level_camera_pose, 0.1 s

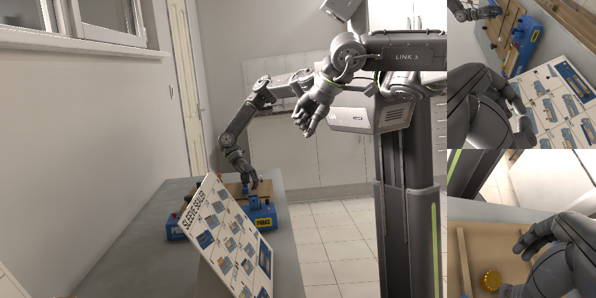R 47 462 1622, 0 100 0, 64 0 -77, 36, tips 13 15 104, 20 63 106, 5 64 105, -8 34 55, -18 33 50. L 162 167 920, -53 82 -22, 9 -21 -97, 0, tips 15 -31 91, 16 -48 92, 6 -37 62, -8 -34 56, -18 -33 50. Base. Camera 535, -2 18 98, 99 13 0
R512616656500600500564500423036t500500500i500500500m500500500r500500500l500500500 L540542480447582478509479403000t500500500i500500500m500500500r500500500l500500500 B500500500

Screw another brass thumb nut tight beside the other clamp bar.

R511617656500600500564500423036l501499500
